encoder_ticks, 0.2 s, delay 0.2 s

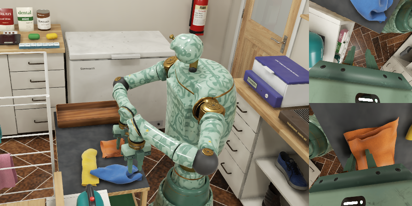R joints 69 24 -86 116 95 -114 37, 378 -55 15, 10 0 -99, 99 1 10, 29. L joints 98 67 -86 123 130 -114 14, 401 296 169, 0 0 -100, -98 -17 0, 31. Torso joints 318. Base. Camera 712 1372 1132, -28 -82 -50, -96 28 8
2835,2324,1065,3365,3127,746,2463,29,3159,2812,1072,3447,3530,746,2204,31,318,0,0,2048

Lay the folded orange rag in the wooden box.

2830,2322,1064,3359,3108,749,2456,20,3159,2811,1072,3445,3530,746,2203,31,318,0,0,2048
